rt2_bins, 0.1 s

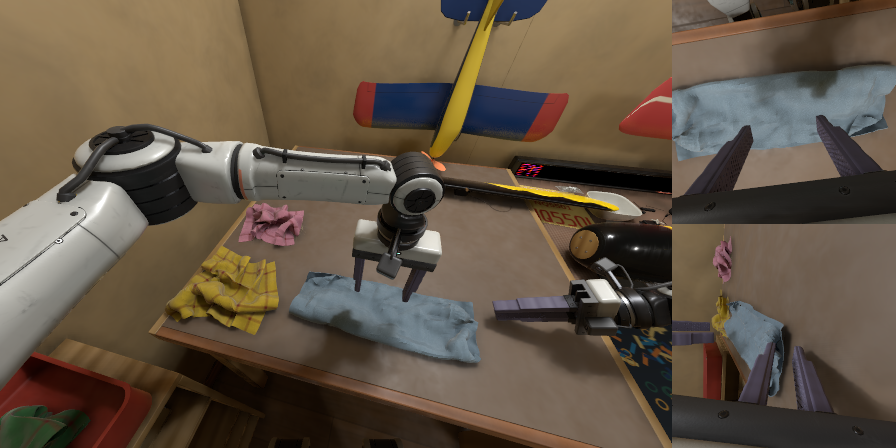R 367 -365 819, 19 85 -50, -11 -48 -87, 24. L 382 -93 887, 0 0 -100, 23 97 0, 86. Base. Head 0 45. Camera 151 0 1307, 71 0 -71, 0 -100 0

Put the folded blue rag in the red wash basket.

0 128 126 131 123 128 131 207 128 127 123 128 128 128 90 128 128 128 128 128
